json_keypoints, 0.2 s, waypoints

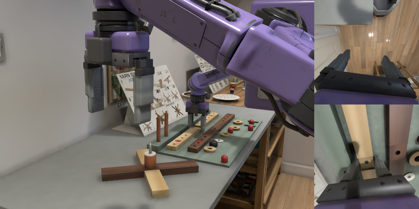R 452 -443 24, 0 0 -100, -100 2 0, 48. L 260 500 354, 0 0 -100, -98 21 0, 94. Base. Camera -24 935 490, 43 -87 -24, -90 -44 0
{"right": {"points": [452.9, -442.5, 143.9, 486.3, -443.2, 23.8, 418.7, -442.0, 24.0]}, "left": {"points": [260.1, 499.7, 473.8, 204.6, 512.2, 353.8, 316.0, 488.2, 353.9]}, "base": [0.0, 0.0, 0.000]}

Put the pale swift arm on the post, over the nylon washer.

{"right": {"points": [451.8, -442.7, 142.4, 466.2, -442.8, 22.5, 438.7, -442.3, 22.3]}, "left": {"points": [260.1, 499.8, 473.8, 204.5, 512.3, 353.8, 315.9, 488.2, 353.9]}}
